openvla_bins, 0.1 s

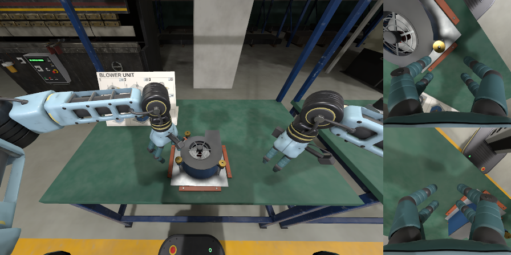R 288 114 441, 0 70 72, -80 43 -42, 35, tips 18 -26 131, 19 26 131, -19 25 131, -19 -25 131. L -87 86 473, 0 69 72, -72 50 -48, 58, tips 19 37 131, 19 -37 131, -19 -36 131, -19 36 131. Base. Head 0 46. Camera 551, 0 -70 -72

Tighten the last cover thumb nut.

128 128 128 128 128 128 80 128 128 128 128 128 128 128 128 128 128 128 128 107 130 126 128 117 117 137 128 128 128 128 128 128 128 128 128 128 128 128 128 128 128 128 128
